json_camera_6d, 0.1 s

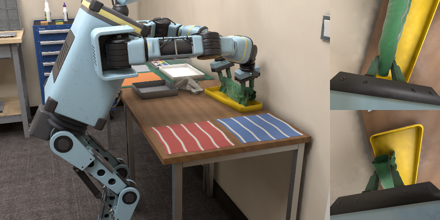R 389 -87 1804, 13 82 55, -89 34 -31, 32. L 315 -141 1954, 28 93 25, -88 35 -31, 32. Base. Camera 1381, -1 -94 -34
{"right": {"position": [0.389, -0.087, 1.804], "rotation": [0.448, 0.449, -0.773, -0.885, 0.344, -0.313], "gripper": 0.032}, "left": {"position": [0.315, -0.141, 1.954], "rotation": [0.378, 0.136, -0.916, -0.883, 0.350, -0.313], "gripper": 0.032}, "base": [0.000, 0.000, 0.000]}

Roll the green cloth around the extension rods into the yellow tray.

{"right": {"position": [0.388, -0.083, 1.806], "rotation": [0.445, 0.452, -0.773, -0.886, 0.345, -0.309], "gripper": 0.029}, "left": {"position": [0.314, -0.135, 1.953], "rotation": [0.377, 0.134, -0.916, -0.883, 0.350, -0.312], "gripper": 0.029}, "base": [0.000, 0.000, 0.000]}
